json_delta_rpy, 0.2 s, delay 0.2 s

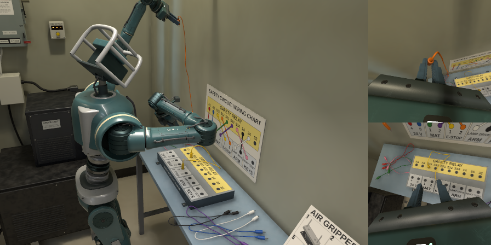R 364 42 1143, 53 25 -81, 42 -91 0, 36. L 503 389 1601, 83 1 -56, -27 -87 -41, 13. Base. Camera -130 -1184 1774, 37 83 -42, 92 -39 3

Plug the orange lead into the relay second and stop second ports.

{"left": {"position": {"x": -5.0, "y": -16.7, "z": -0.2}, "rotation": {"roll": -1.7, "pitch": 0.4, "yaw": -0.8}, "grip": 0.00}}
